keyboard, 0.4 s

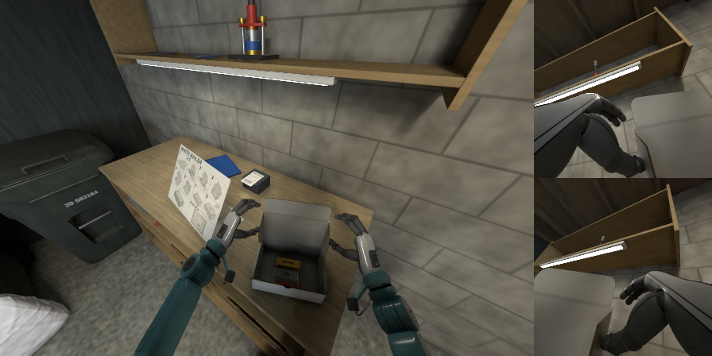R 213 459 338, -46 31 83, 24 -86 45, 67, tips 15 5 124, 21 88 125, 4 87 125. L -35 459 390, 75 31 58, 4 86 -51, 68, tips 14 -5 124, 21 -87 125, 4 -88 125. Base. Head 11 37. Camera 673, 0 61 80, 100 0 0

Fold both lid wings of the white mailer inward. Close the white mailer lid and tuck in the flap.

R> a2 f3 w5 k15 q2 j2 x2 thumb 0 1 1 L> d5 f2 w3 k15 e2 j4
